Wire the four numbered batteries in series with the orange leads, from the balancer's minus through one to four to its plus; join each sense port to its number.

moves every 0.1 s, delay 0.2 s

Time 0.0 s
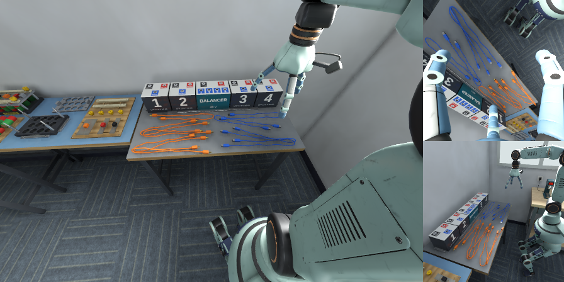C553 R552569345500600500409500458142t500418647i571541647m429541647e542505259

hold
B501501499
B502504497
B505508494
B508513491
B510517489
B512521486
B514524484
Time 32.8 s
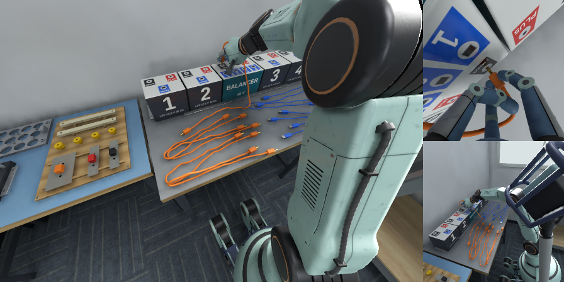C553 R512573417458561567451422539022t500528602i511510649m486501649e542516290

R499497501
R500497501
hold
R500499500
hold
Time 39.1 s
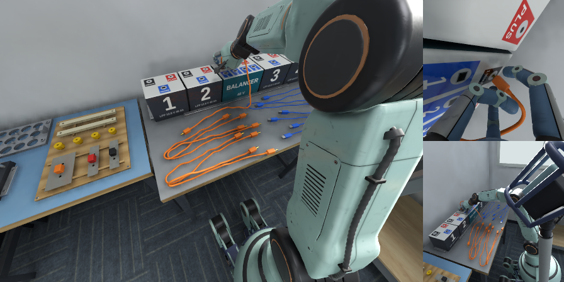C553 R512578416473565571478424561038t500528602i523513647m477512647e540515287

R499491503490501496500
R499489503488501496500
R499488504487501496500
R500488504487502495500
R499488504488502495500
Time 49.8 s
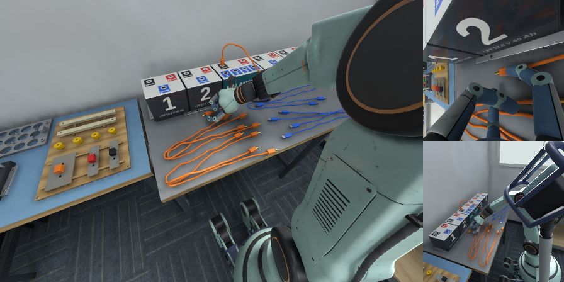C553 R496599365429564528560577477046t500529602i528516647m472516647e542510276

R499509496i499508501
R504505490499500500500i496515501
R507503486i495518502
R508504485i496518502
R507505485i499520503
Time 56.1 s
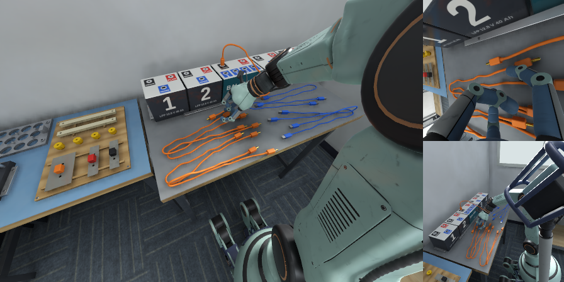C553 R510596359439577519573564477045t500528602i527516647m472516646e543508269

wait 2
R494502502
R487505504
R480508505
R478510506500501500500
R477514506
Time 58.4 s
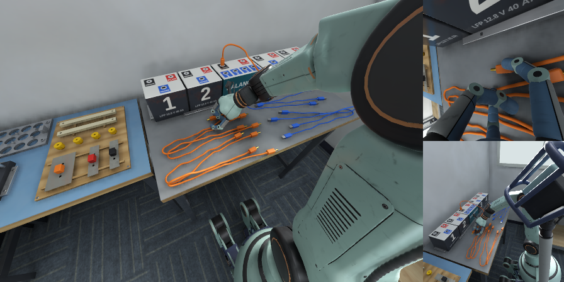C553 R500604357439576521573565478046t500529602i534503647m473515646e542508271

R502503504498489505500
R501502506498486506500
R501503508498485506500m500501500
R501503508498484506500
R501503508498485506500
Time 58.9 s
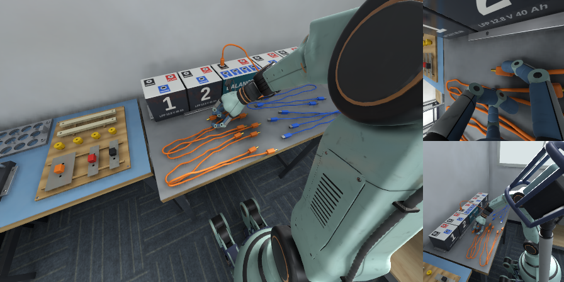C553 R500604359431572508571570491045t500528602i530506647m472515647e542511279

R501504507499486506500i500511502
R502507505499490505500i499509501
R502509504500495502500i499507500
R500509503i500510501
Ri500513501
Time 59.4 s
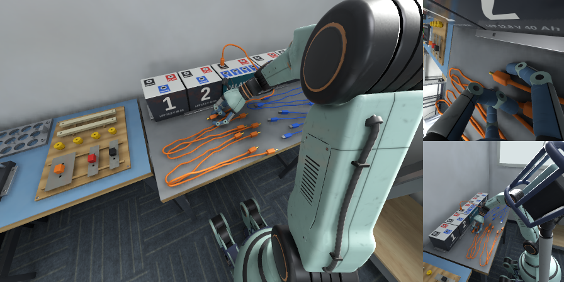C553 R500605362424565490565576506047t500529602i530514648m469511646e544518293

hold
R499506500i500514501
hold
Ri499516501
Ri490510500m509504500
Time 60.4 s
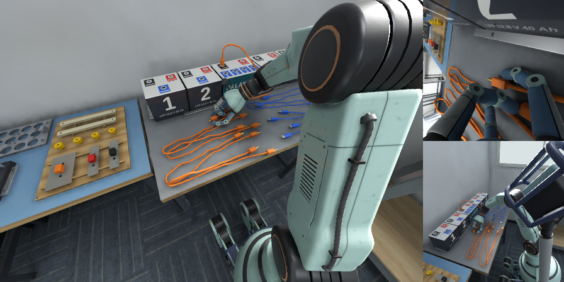C553 R501606362425565489565576507039t500529602i516513646m468509646e544519295

Ri513508502
Ri519504503
Ri524500504m508505501
Ri528499505
Ri525501503
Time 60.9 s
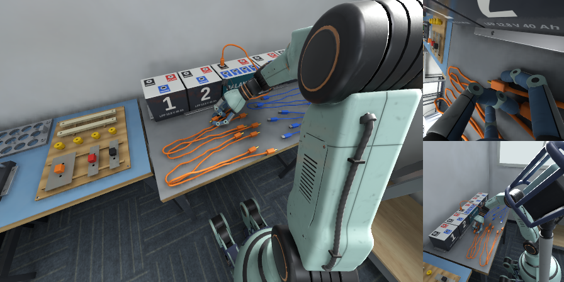C553 R501606362425565489565576506039t500529602i519513644m470508646e544519295

Ri514505503
Ri500509502
R498499502
R498492502i497509502
R505485502500499501500
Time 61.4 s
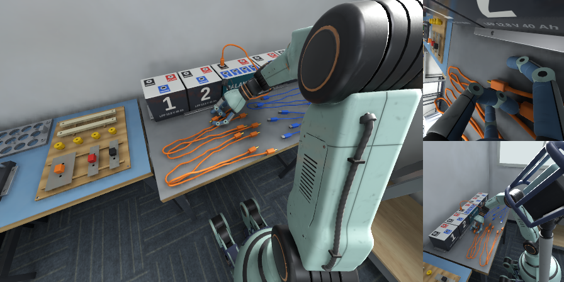C553 R501606362425565489565576506051t500529602i540510648m470508647e544519295

R515479504501497501500
R523483506501493501500
R528492507501489501500
R527497508501488501500
R520499506501490501500
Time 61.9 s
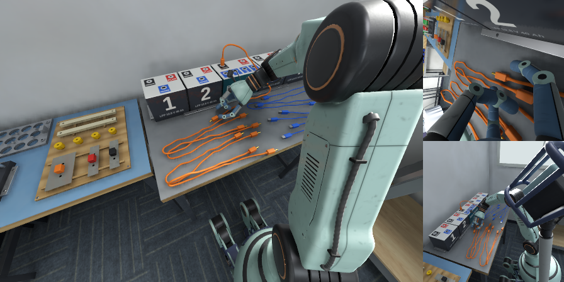C553 R508598364425564484563577512049t500529602i537518650m477513647e545518295

R512500503501494501500
hold
hold
hold
Ri503502500
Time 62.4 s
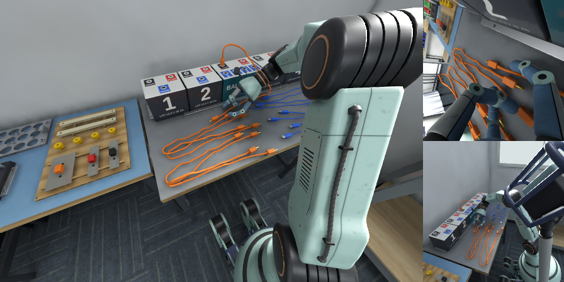C553 R515598366427564476560577521048t500528602i537518650m477513647e549523302

Ri490496498
Ri487495497
Ri487495497
Ri492497498
hold
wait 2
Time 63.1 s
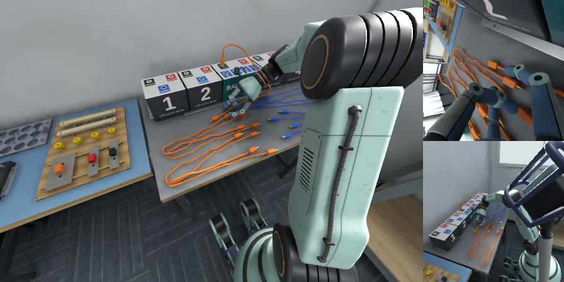C553 R515598366427564476560577521040t500529602i526514647m477513647e549523301

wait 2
R494501497500500498500
R487503494501500497500
R481506492501500496500
R479508491501501495500
R478511490501501495500
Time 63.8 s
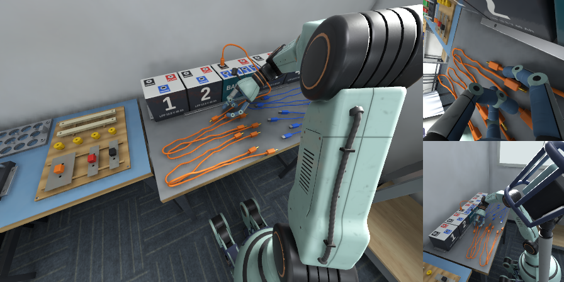C553 R513599364428565477562576521039t500529602i523513647m477513647e547522300

R480513491501501496500
R487514495
R493512497
R499507496
R503503494
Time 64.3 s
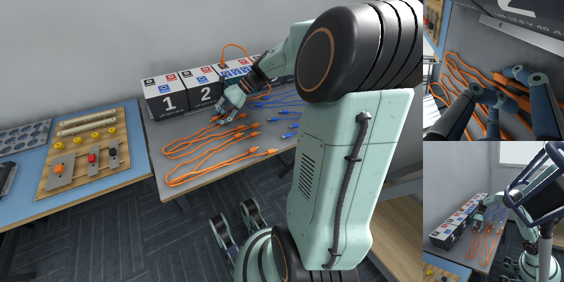C553 R503605360433571478567571521039t500529602i523513647m477513647e543520296

R504502493i499502500
R504502493i498505500
R503501495i498507500
Ri497509500
Ri497510500
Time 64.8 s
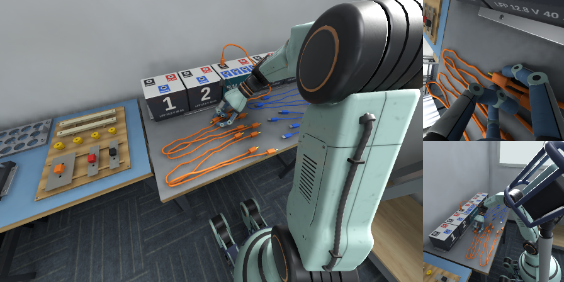C553 R504606357433571479567571521035t500529602i524511646m481511646e543519295

Ri498510501
Ri499511502
R501502500500499499500
R501503501500497498500i501511503
R501504501500495497500i502511503
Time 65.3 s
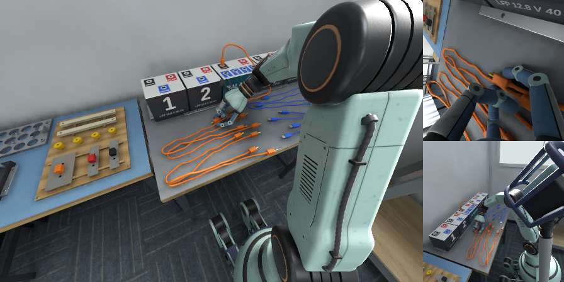C553 R504606357433571479567571522036t500529602i522513646m480512646e543518294

R501504502500493496500i504512503
R501505503501491495500i506512503
R501505504501492495500i508514502
R501505503500494497500i511516502m499504500
R501504502500496498500i514518502m499507500
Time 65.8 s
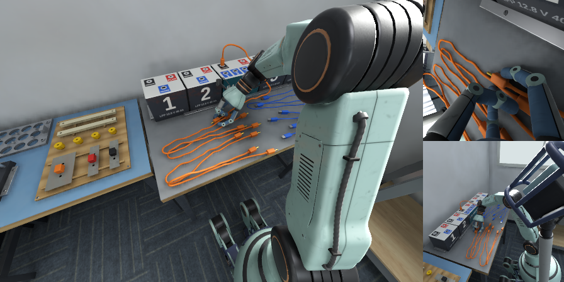C553 R504607358440575473568566531035t500529602i520511646m477510646e543520297

Ri515519503m499510501
Ri516520503m498512501
Ri514519503m497513502
Ri512518504m496513503
R501503502
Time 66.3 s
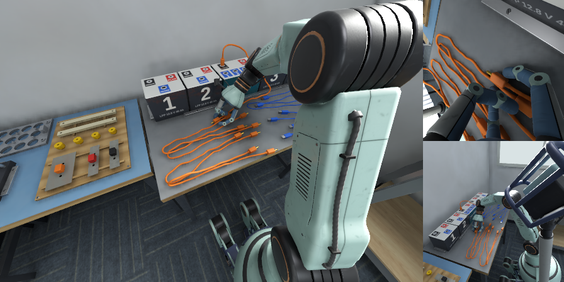C553 R504606358443577471568564535038t500529602i523514645m478513645e542521298

R501501502
hold
hold
R501506501
R500508501
hold
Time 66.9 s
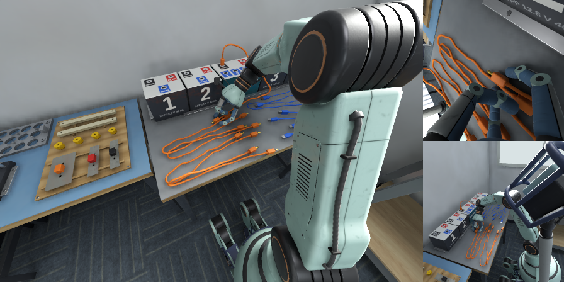C553 R504605358443577471568564535042t500529602i525517647m478517647e542521298

Ri497495500m499496499
Ri496493500m499494499
Ri494491500m499493499
Ri495495500
R499500499i497501501m500501501
R500497500i501508502m500506503
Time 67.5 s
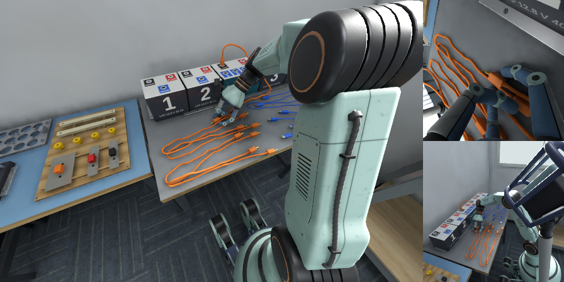C553 R504607358443577471569564535035t500529602i521509646m477510645e542521298

Ri503507501m500507503
Ri505505500m500506501
R500502500i508505499m500506500
R500504501i509506499m500508499
Ri510506499m499509498
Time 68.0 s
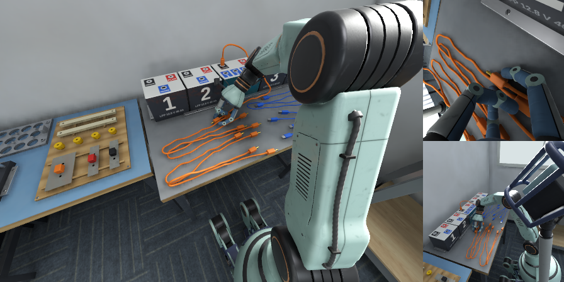C553 R504606358443577470569564535036t500529602i520512647m477512647e542521298

Ri509507501m499511499
Ri507507504m498511501
Ri500504504m498511503
R501502501
R500500500
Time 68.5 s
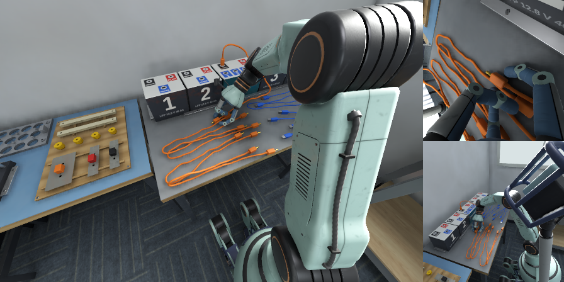C553 R504607358443577470569564535040t500529602i526514644m478514644e542521298

R500498500i497500501m499497502
Ri495498501m498495503
Rm498490502
R500502500i499498499m500497500
R500503500i501500499m502501498
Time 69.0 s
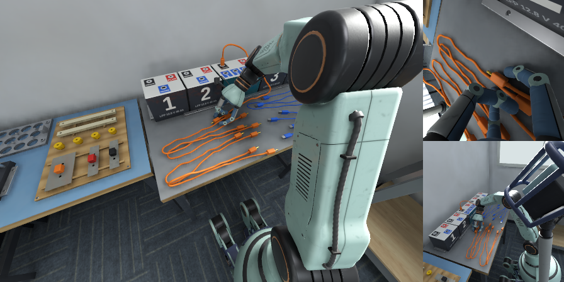C553 R504606358443577470569564535040t500529602i523514647m476514648e542521297

Ri503501499m502504498
Ri505502500
Ri506504500
R500499500i507504501m499503500
R499498500i506505502m498504501
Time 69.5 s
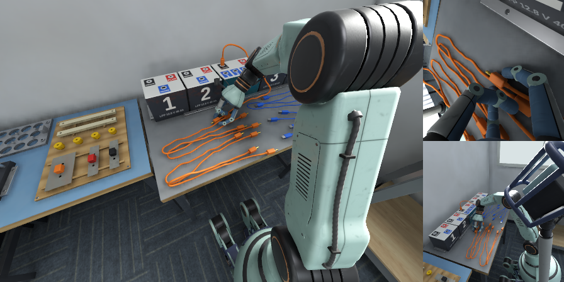C553 R504606358443577470569564535037t500528602i522512646m478512646e542521298

Ri503504502m499502500
Ri499503502m500499500
Ri496501502
Ri493499501
Ri491498500
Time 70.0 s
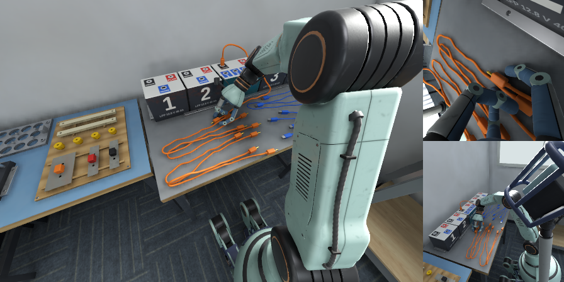C553 R504606358443577471569564535041t500529602i526515647m477514647e542521297

R500500500i491497498
Ri494497497
Ri501499498
Ri505501500
Ri506502501
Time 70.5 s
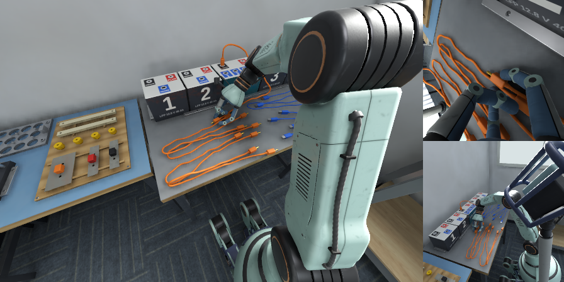C553 R504606358443577470569564535034t500529602i516511646m477514646e542521297

Ri505502501
hold
R500501500
R500501499
hold
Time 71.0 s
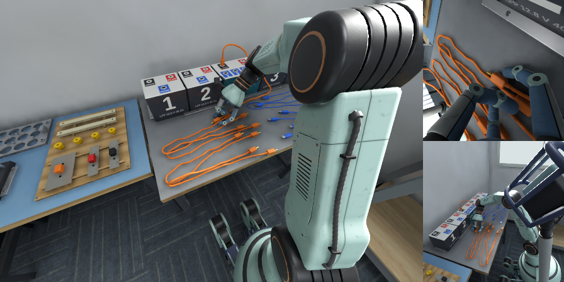C553 R504606358443577470569564535038t500529602i522513647m477514646e542521298

hold
hold
Ri490494500m510494500
Rm510494501
Ri489493500m511494500
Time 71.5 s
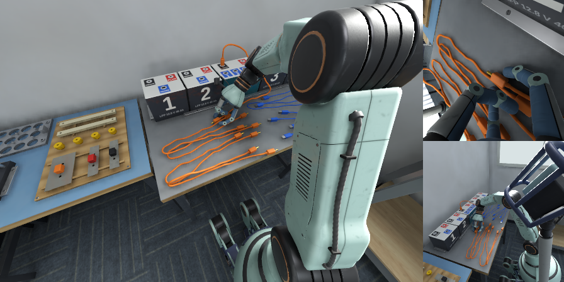C553 R504606358443577470569564535038t500528602i523513647m477513646e542521297

Ri488493498m513492497
Ri487494497m513493495
Ri485495495m514493495
Ri484496495m519494492
Rm519496492
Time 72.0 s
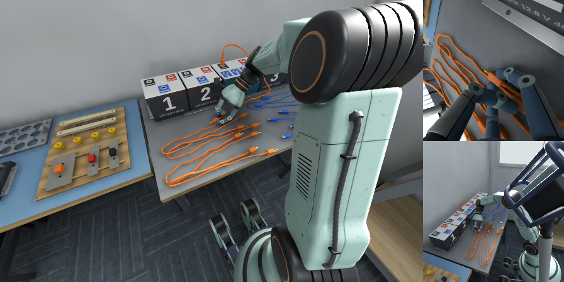C553 R504606358443577470569564535023t500529602i514505648m486505648e542521297

hold
Ri483495492m515500494
Rm514501495
Ri482494491
hold
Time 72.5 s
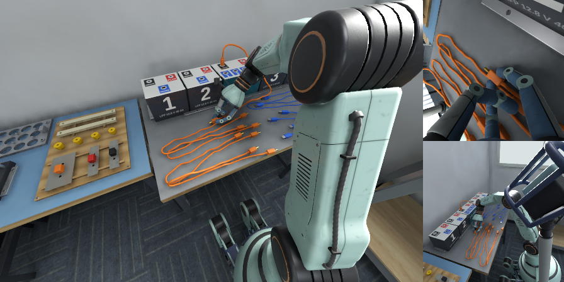C553 R504606358443577470569564535021t500529602i515505650m488502647e542521297

R499498500
R498487501
R497476501502500501500
R497474501510500504500
R496477500518499507500
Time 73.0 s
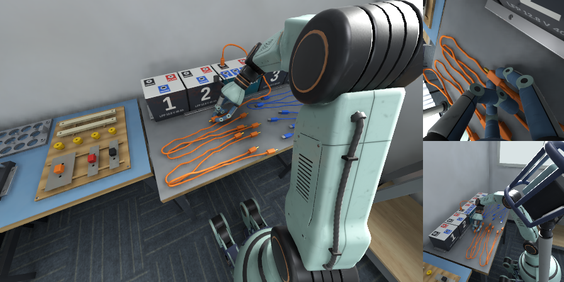C553 R504602358443577471569564535021t500529602i514505649m488502648e542520297

R495481500522498509500
R494484501523498509500
R493484502523499508500
R492484502523498508500
R491485502524497508500
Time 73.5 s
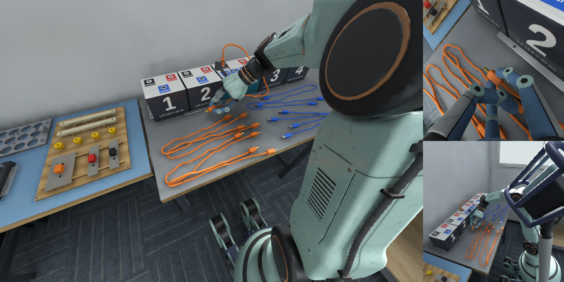C553 R500591360432574496558556558021t500528602i514505649m488502648e543512282

R490485503524497507500
R489485504524496506500
R488486504524495506500
R487487504524495505500
R486486505524494504500
